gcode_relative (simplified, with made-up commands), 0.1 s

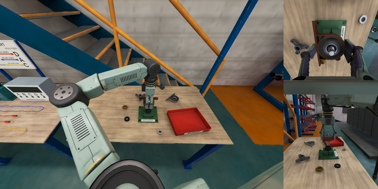R 625 -217 139, 0 1 -100, -93 36 1, 77. Base. Camera 235 -28 601, 69 -25 -68, -34 -94 0

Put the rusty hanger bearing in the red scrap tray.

G91 G1 X0.0 Y-0.1 Z13.2 A0.0 B0.0 C0.0 S63.5
